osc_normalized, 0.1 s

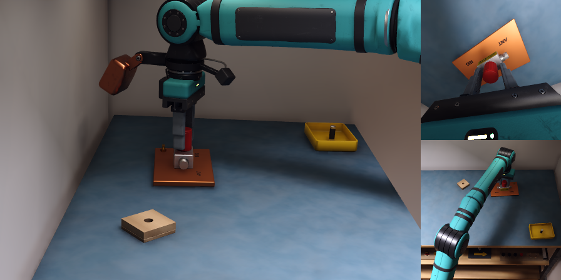R 874 -486 862, -1 -1 -100, 36 93 -1, 40. Camera 950 759 1278, -10 -94 -32, -100 9 4

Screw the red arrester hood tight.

[-0.001, 0.003, 0.001, -0.007, 0.005, 0.329, 0.26]
